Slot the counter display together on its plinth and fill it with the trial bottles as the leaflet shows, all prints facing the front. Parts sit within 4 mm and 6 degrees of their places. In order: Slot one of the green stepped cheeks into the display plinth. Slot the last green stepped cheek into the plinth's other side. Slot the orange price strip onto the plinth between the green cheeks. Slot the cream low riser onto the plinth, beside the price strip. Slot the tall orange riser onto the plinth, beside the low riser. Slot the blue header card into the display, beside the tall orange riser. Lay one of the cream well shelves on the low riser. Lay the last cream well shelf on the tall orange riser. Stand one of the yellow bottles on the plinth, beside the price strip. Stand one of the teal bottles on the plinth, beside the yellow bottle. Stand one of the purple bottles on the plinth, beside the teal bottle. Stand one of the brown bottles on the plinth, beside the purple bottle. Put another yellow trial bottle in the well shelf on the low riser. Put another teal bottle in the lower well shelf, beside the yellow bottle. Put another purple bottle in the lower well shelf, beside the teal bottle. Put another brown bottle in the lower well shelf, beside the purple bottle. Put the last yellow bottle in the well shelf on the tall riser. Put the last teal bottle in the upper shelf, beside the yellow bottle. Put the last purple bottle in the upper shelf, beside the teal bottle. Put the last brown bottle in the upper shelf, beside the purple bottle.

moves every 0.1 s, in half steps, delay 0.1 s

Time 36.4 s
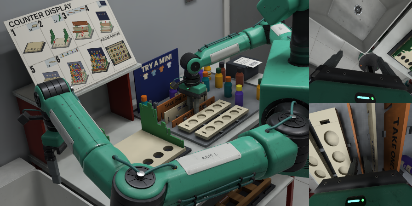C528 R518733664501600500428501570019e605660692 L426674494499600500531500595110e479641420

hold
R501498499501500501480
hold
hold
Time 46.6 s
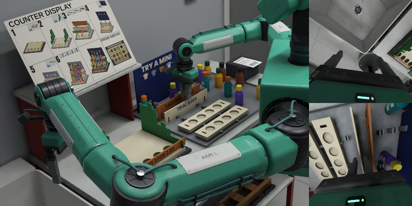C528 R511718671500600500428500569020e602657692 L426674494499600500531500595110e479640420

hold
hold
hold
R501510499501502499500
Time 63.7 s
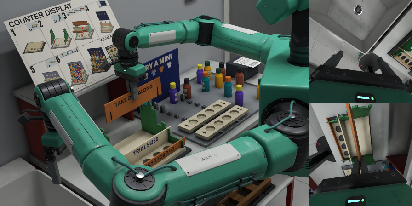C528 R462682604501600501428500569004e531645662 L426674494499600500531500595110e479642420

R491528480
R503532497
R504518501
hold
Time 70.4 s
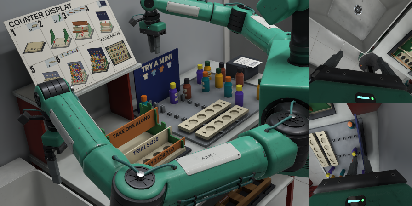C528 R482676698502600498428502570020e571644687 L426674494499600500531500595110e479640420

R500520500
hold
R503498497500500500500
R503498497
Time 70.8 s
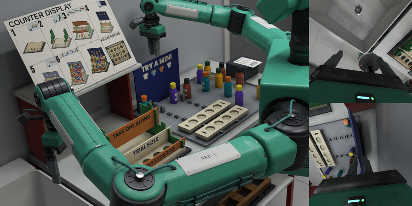C528 R482680700502600499428502570020e571646687 L426674494499600500531500595110e479641420

hold
hold
R500498497
R500498494
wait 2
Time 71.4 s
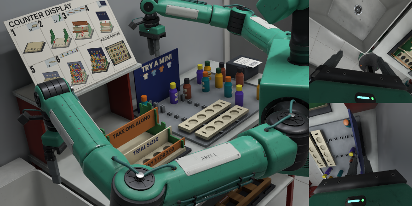C528 R482680699502600499428502570020e571646687 L426674494499600500531500595110e479641420

hold
R503514497
R503532497
R504544498
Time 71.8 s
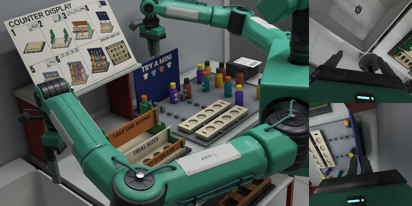C528 R482682699502600499428502570020e571646687 L426674494499600500531500595110e479641420

R503546500
R503540500
R503532497500498500500e497508500
R503518497e494500500
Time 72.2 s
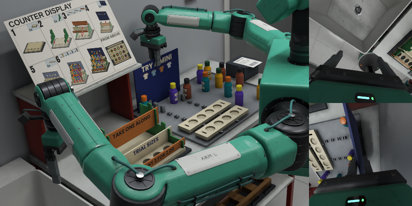C528 R482692699502600499428502570020e573650687 L426674494499600500531500595110e479641420

R501504499500500500500
hold
R503496497500500500480
R503498497
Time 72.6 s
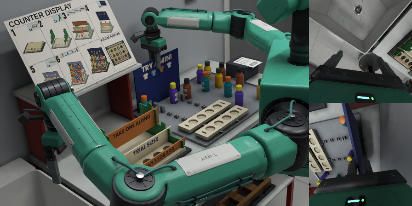C528 R482693699502600499428502569020e573650688 L426674494499600500531500595110e479641420

R501498499
hold
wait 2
R501484499
R501468499
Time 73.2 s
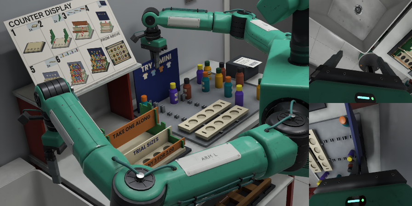C528 R482693699502600499428502569005e573650688 L426674494499600500531500595110e478641420

R501440499
R501416496
R506408494
R506404494
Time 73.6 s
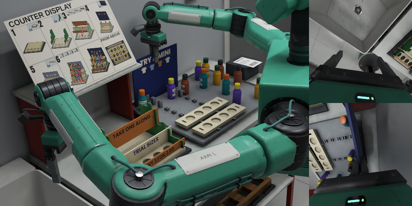C528 R481685699498600499428499570005e574648688 L425674495499600500531500595110e479641420

R504424496
R503448494
R506472494
hold
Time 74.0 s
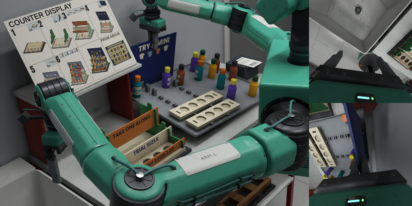C528 R481672699497600499428498569009e572643687 L425674494499600500531500595110e479641420

R507486496
hold
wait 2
R506492494
R506494494498500487500
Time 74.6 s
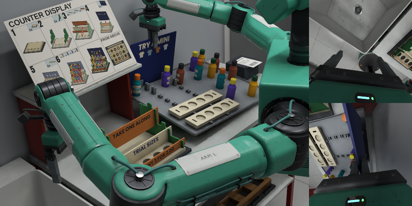C528 R482671699497600499428498569009e572643687 L426674495499600500531500595110e479641420

R506500494e474490489
R507504496498500487500
R507506496500500486500
R507508496500500486500
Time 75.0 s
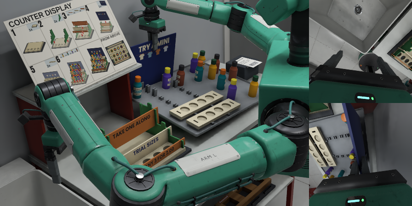C528 R481673699498600499428499569008e572643687 L425674494500600500531500595110e479642420

R507512493498500484500
R507512493
R506512494498500487500
R507510496498500487500
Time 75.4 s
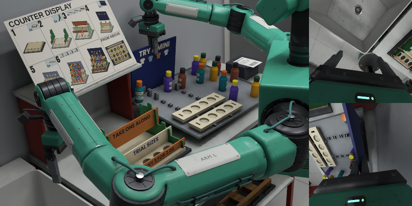C528 R482678699501600500428501569008e571645687 L425674495499600500531500595110e479642420

R507508496500500486500
R506506494
R506502494498502487500
R506496494
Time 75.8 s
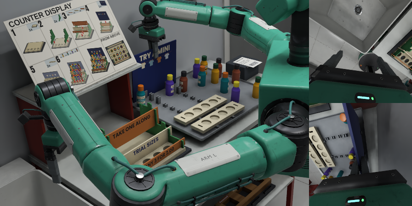C528 R482682699503600500428502569007e571646687 L426674495499600500531500595110e479642420

R507492496
hold
hold
hold
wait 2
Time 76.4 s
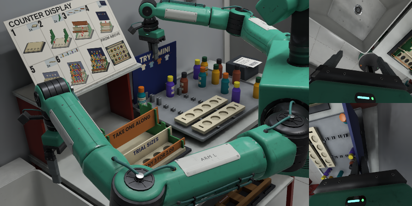C528 R482683699504600500428503569007e570647687 L426674495499600500531500595110e479642420

R508486494
hold
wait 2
R506490494
R506494494
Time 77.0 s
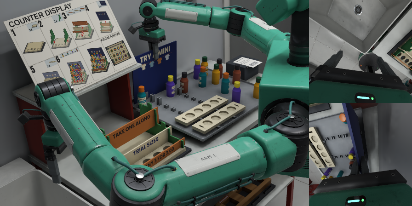C528 R482683699504600500428503569007e571647687 L426674495499600500531500595110e479642420

R506498494
R507500496
R507502496500500489500
R507504496
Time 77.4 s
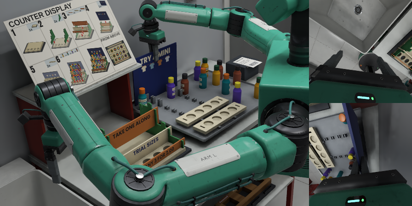C528 R482685699505600500428503569006e571647687 L426674495499600500531500595110e479642420

R507506496498502484500
R507508496
R507508496498502484500
R507506496
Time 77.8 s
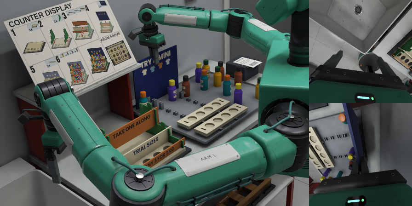C528 R482689699507600501428505569006e570649687 L425674495499600500531500595110e479642420

R506502494498500484500
R506500494
R507498496
R507496496
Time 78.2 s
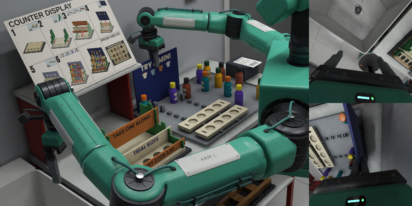C528 R482692699510599502428506569006e569650686 L425674494499600500531500595110e479642420

hold
hold
R507500496498500496510
R507500496498500496509
hold
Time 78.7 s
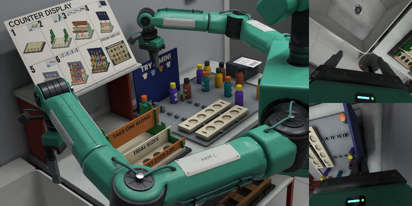C528 R482693699510600503428505569007e569650686 L426674494499600500531500595110e479642420

hold
R501500499499500501500
R503500497499500510500
R506498497498500514500e523500508
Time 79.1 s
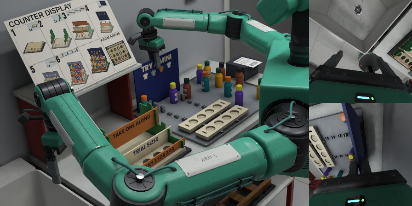C528 R483693698511599502428507569015e569650686 L425674494500600500531500595110e478642420

R504498496498500514500
R503498497499500513500
hold
hold
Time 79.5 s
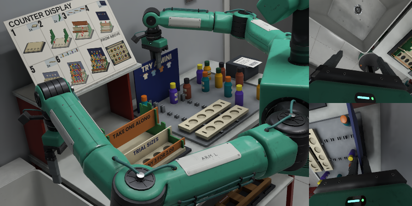C528 R483693698501600500428500569015e575650688 L426674494499600500531500595110e479641420

hold
R501498499500500500485
hold
hold
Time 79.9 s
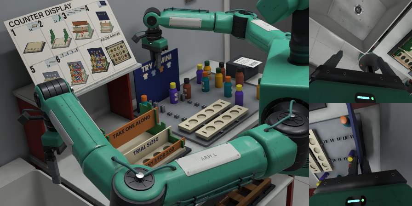C528 R483693698500600500428500569011e575650688 L426674494499600500531500595110e478641420

hold
hold
hold
R503488497
R503478497
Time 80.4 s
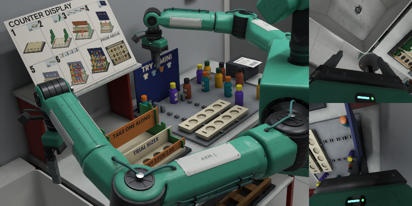C528 R483693698500600501428499569005e575650688 L426674494499600500531500595110e479641420

R503470497
R503472497
R503482497
hold
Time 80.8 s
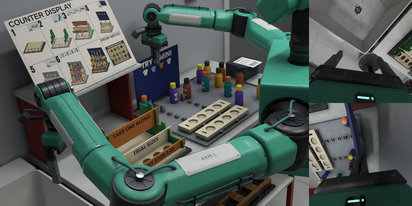C528 R483688698500600501428499569005e575649688 L426674494499600500531500595110e479641420

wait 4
R501498499
hold
hold
hold
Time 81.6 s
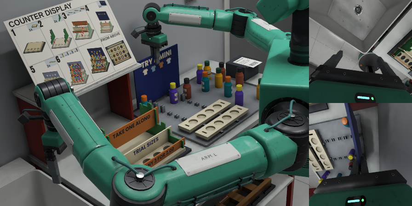C528 R483688698500600500428500569005e574649688 L426674494499600500531500595110e479641420

R504478498
R504458498
R503438497
R501426496
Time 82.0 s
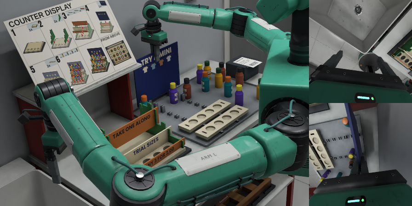C528 R483685698500600500428500569005e574648688 L426674494499600500531500595110e479641420

R500434497e483472492
R501454499 Le497496506
R503474500
hold
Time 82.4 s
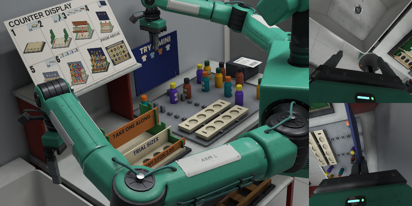C528 R483672698501600500428500569005e572642687 L426674494500600500531500595110e479641420

hold
hold
R504480496500498500500
R508460491500494500500
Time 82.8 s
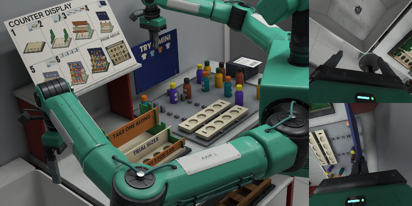C528 R483671698500600500428500569005e572642687 L426674494499600500531500595110e479641420

R525442474500484500500
R541434454500472500500e524466504
R548440429500464500500e537456505
R543452406500464500500e531456502
